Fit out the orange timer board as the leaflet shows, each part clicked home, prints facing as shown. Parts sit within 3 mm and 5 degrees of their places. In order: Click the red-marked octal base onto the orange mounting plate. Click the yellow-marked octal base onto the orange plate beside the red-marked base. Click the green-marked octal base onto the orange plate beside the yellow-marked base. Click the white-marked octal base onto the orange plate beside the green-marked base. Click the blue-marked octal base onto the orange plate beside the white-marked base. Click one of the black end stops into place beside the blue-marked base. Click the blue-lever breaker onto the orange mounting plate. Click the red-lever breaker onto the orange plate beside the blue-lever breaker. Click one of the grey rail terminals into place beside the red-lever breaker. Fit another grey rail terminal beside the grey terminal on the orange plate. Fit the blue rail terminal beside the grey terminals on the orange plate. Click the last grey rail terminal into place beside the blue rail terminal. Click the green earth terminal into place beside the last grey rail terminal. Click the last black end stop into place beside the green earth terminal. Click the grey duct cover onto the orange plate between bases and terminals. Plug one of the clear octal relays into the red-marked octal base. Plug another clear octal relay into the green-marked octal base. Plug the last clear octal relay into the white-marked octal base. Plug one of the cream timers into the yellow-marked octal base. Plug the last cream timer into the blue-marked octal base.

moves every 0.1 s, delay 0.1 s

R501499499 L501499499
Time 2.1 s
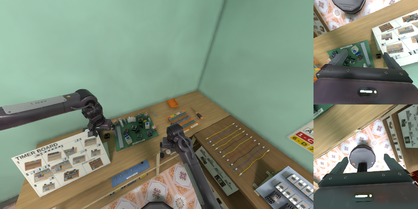C543 R527668322500600500600500502110e555629237 L427645337500600500400500498110e391547278 E498542

B502499499
B507496495
B513493490
B520489485
B526485480
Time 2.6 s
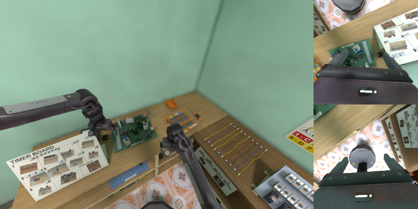C542 R528668323500600500600500502110e555629238 L427645338500600500400500498110e391548278 E498542

B532482476
B536479472
B540476469
B543474467
B546473465
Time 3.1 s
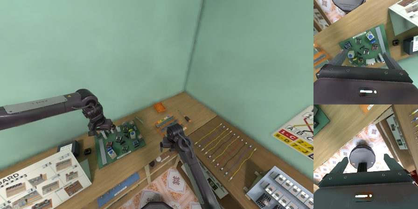C543 R527668322500600500600500502110e554629235 L427645337500600500400500498110e389547275 E498542

B547472464
R501500499 B548472463
B548472463
B547473464
B544474466
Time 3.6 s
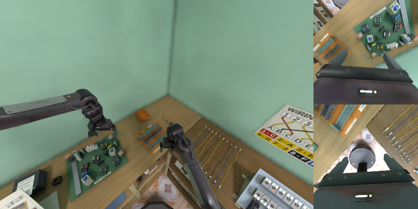C543 R527668321500600500600500502110e554629234 L427645336500600500400500498110e389547274 E498542

B541475468
B538478471
B534481474
B528484478
B522487483
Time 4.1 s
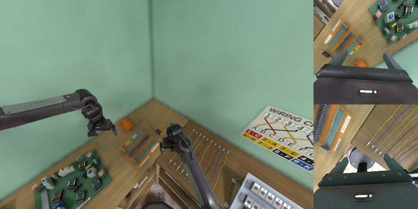C543 R526668321500600499600500502110e554629234 L426645336500600500400500498110e389547275 E498542

B516491488
B510494492
hold
hold
hold
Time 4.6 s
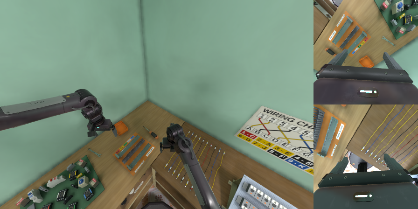C543 R527668321500600500600500502110e555629236 L426645336500600500400500498110e390547278 E498542

hold
hold
hold
hold
hold
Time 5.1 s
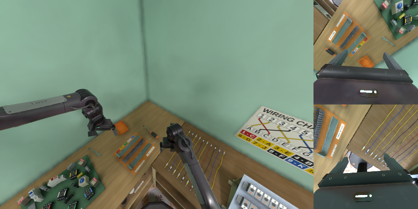C543 R527668322500600500600500502110e555629237 L427645337500600500400500498110e391547278 E498542

hold
hold
E503500
E520503
E551507
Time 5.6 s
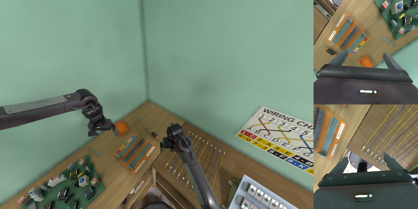C543 R531668321500600500600500498110e556629235 L432645340500600500400500502110e393547283 E501543

E585511
E611514
E623515
E617515
E595512
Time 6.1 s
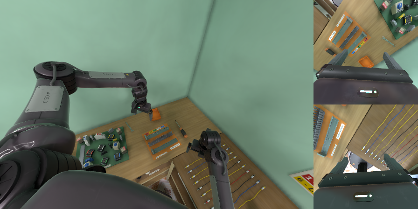C547 R578667290500600500582500443110e551627205 L506643362500600500418500557110e443546336 E534547

E560508
hold
hold
hold
hold
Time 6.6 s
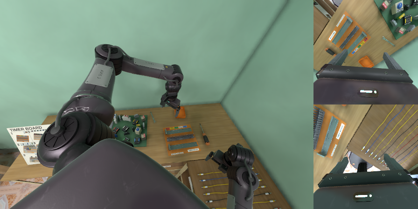C548 R587666278500600500572500431110e547627198 L526643360500600500428500569110e460545344 E543548

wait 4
L498499499500502500500
L495500499500505500500
L493501500500507500500
L491501501500509499500
L488501501499511499500e490504499
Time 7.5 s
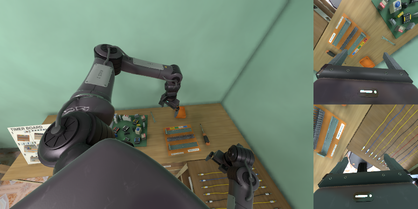C548 R587666278500600500572500431110e547627198 L524644361501600499435501576110e457545344 E543548

L485501501499513500500e489507499
L484502502500515500500e486506499
L482502503500517499500e485505498
L479503502499519499500e482505497
L477503501499521499500e481505496
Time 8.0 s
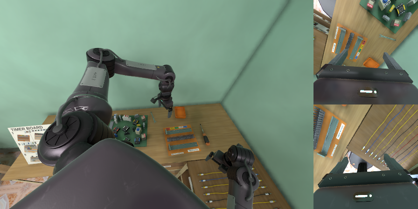C548 R587667278500600500572500431110e547627198 L514646363502600498461503592110e448549343 E543548

L476503502500523499500e482504495
L474503502500524499500e481506494
L472503502500524499500
L471503501501525498500
L470502500501526498500
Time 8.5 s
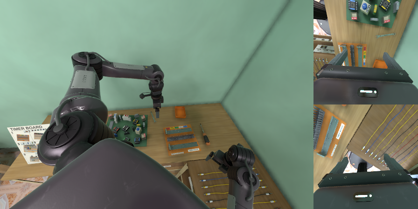C548 R587666278500600500572500431110e547627198 L501647365503600496501504600110e435550338 E543548

L469502499501527499500
L469502499501527499500
L468502498501527499500
L468501498502527500500
L469501497502527500500
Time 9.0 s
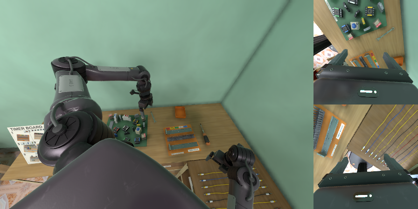C548 R587666278500600500572500431110e547627199 L482649365503600497554501584110e422552331 E543548

L469501496501526500500
L470500495501525500500
L471499495502524500500
L473499494502522500500e484500485
L474499494501521501500e486498486
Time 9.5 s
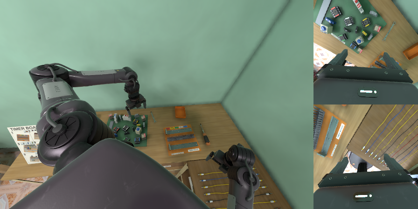C548 R587666279500600500572500431110e547627199 L466649363503600498586499551110e411554321 E543548

L476499494501520501500e488497489
L478499494501518501500
L480499494501516501500
L483498495501514500500
L486498495501512500500
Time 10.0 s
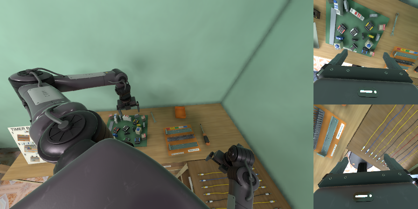C548 R587666279500600500572500431110e547627199 L455650361501600499598499522110e405553314 E543548

L489498496500509501500
L492499497500507501500
L494499497500505500500
hold
hold
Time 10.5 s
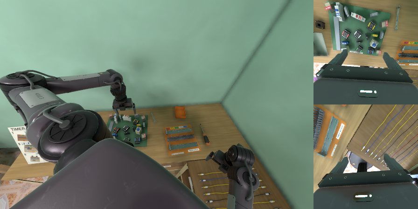C548 R587666279500600500572500431110e547627199 L450649360500600499600500508110e403553311 E543548

hold
hold
hold
L500498497
hold
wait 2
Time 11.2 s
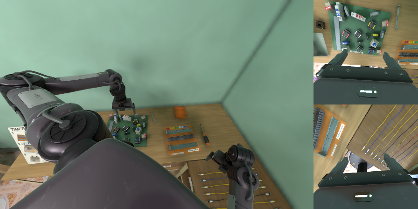C548 R587666279500600500572500431110e548627199 L450649360500600499600500508110e403553311 E543548

R500502499e501503502 L500501498e501503502
R500507499e501508502 L501507498e501509502
R500513499e501515502 L501513499e501515502
R500520499e501520501 L500519499e501519502
R500525499e501522500 L499524498e501521502
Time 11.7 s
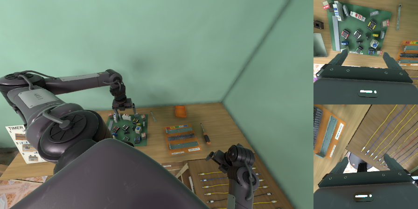C548 R587667279500600500572500431110e548626199 L451649360500600499600500508110e403552311 E543548

R500525498e501521500 L500525499e502522503
R500522498e501520501 L500522499e501521502
R500520498e501520501 L500519498e501520501
R500519498e501520502 L500518498e501520501
R500519499e501520502 L500519499e501520502
